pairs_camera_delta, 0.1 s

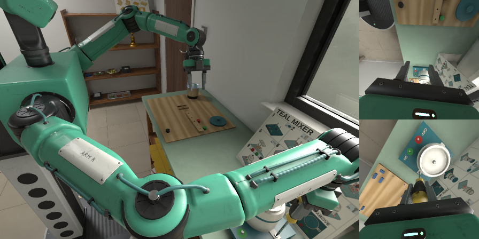R 308 234 473, -7 82 57, 33 -52 79, 32. L 79 -143 802, 6 97 24, 98 -11 18, 50. Base. Camera 647, 3 -82 -57

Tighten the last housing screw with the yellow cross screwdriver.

R: position x=+0 y=+3 z=+2 rotation rx=-0.3 ry=+19.2 rz=+12.7 grip=-32 | L: position x=+0 y=+0 z=+0 rotation rx=+0.0 ry=+0.0 rz=+0.1 | base forward=+0 left=+0 turn_left=+0.0
